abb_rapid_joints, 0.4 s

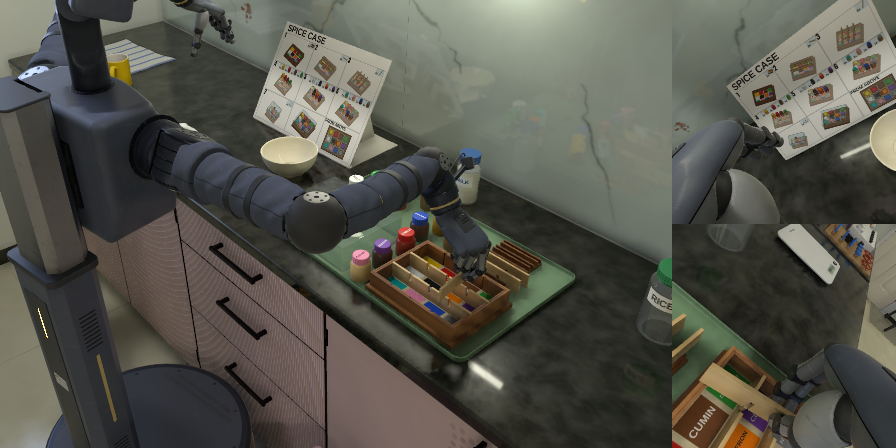R joints 62 98 -69 99 59 -88 99, 367 -656 106, 1 6 -100, -8 -99 -6, 0, tips 15 40 124, 24 55 126, 7 55 125, -11 42 56, -22 42 51. L joints 106 44 -69 116 79 -102 69, 479 149 334, 0 0 -100, -100 0 0, 96, tips 15 12 123, 21 -106 124, 4 -106 125, -13 -107 122, -28 -104 102. Torso joints 634. Base. Camera -621 -1148 960, 63 52 -57, 64 -77 0
T_ROB_R: MoveAbsJ [62.4,97.8,-68.8,99.4,59.4,-87.9,99.4], vmax, fine, tool0;
T_ROB_R: g_MoveTo 0.1;
T_ROB_R: Set_thumb [14.6,39.9,124.4];
T_ROB_R: Set_index [23.6,54.8,125.6];
T_ROB_R: Set_middle [6.6,55.3,125.1];
T_ROB_R: Set_ring [-10.5,42.4,56.1];
T_ROB_R: Set_little [-22.1,42.1,50.7];
T_ROB_L: MoveAbsJ [106.1,43.7,-68.7,116.3,79.3,-102.3,68.7], vmax, fine, tool0;
T_ROB_L: g_MoveTo 96.0;
T_ROB_L: Set_thumb [15.1,12.0,123.1];
T_ROB_L: Set_index [21.1,-105.7,124.2];
T_ROB_L: Set_middle [4.0,-106.2,125.3];
T_ROB_L: Set_ring [-12.5,-106.9,121.6];
T_ROB_L: Set_little [-28.1,-104.4,102.2];
Set_torso [633.9];
Set_base [0.0,0.0,0.0];

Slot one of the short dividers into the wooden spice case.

T_ROB_R: MoveAbsJ [61.0,96.5,-70.1,98.1,60.1,-89.6,105.9], vmax, fine, tool0;
T_ROB_R: g_MoveTo 0.2;
T_ROB_R: Set_thumb [16.7,54.9,118.8];
T_ROB_R: Set_index [21.9,46.8,122.6];
T_ROB_R: Set_middle [5.6,48.8,122.2];
T_ROB_R: Set_ring [-10.8,42.6,56.0];
T_ROB_R: Set_little [-21.7,42.1,50.6];
